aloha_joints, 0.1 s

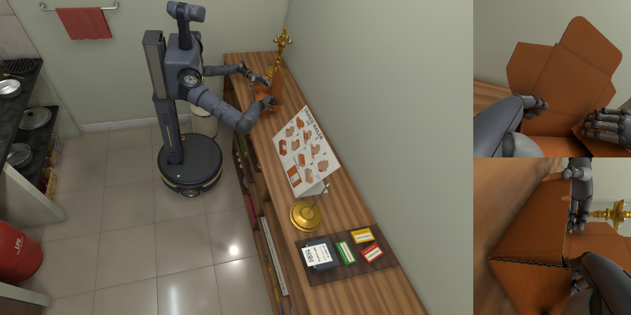R joints 76 36 -108 103 -8 -24 33, 582 -17 52, 77 9 -63, 1 99 15, 38, tips 13 31 124, 20 88 125, 4 81 126, -12 78 121, -26 78 109. L joints 0 23 2 99 97 -50 -5, 513 167 74, 8 -95 -31, -97 -1 -24, 96, tips 15 7 123, 21 -115 119, 4 -116 120, -12 -116 117, -29 -113 96. Torso joints 627. Base. Camera 189 -1263 1186, 9 59 -80, 100 -6 7
[0.001, 0.407, 0.038, 1.731, 1.699, -0.867, -0.085, 1.00, 0.015, 0.007, 0.123, 0.021, -0.115, 0.119, 0.004, -0.116, 0.120, -0.012, -0.116, 0.117, -0.029, -0.113, 0.096, 1.329, 0.631, -1.891, 1.806, -0.146, -0.417, 0.584, 0.40, 0.013, 0.031, 0.124, 0.020, 0.088, 0.125, 0.004, 0.081, 0.126, -0.012, 0.078, 0.121, -0.026, 0.078, 0.109, 0.627, 0.000, 0.000, 0.000]

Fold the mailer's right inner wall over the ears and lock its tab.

[-0.019, 0.400, 0.029, 1.759, 1.647, -0.816, -0.032, 1.00, 0.016, 0.006, 0.124, 0.021, -0.115, 0.119, 0.004, -0.116, 0.121, -0.016, -0.112, 0.118, -0.029, -0.113, 0.096, 1.330, 0.629, -1.892, 1.803, -0.145, -0.415, 0.584, 0.38, 0.014, 0.032, 0.124, 0.021, 0.088, 0.125, 0.004, 0.081, 0.126, -0.012, 0.078, 0.121, -0.026, 0.078, 0.109, 0.626, 0.000, 0.000, 0.000]
